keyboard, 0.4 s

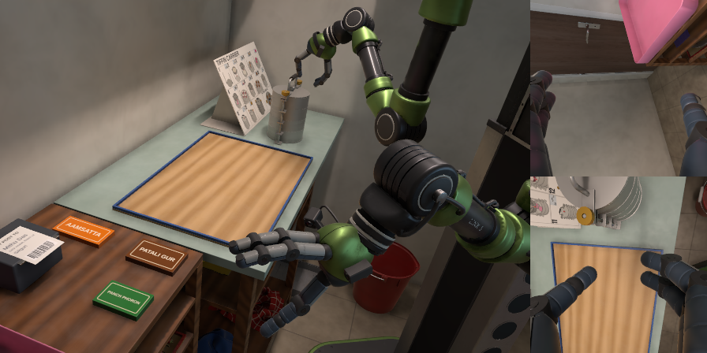R 189 372 1347, -17 94 29, 95 23 -19, 45, tips 0 -31 145, 12 30 146, -12 30 147. L 37 370 368, -87 34 -36, 31 94 13, 126, tips 0 75 145, 12 -74 147, -12 -74 147. Base. Camera 663, 6 49 87, 99 -12 0

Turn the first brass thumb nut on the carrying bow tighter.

esc
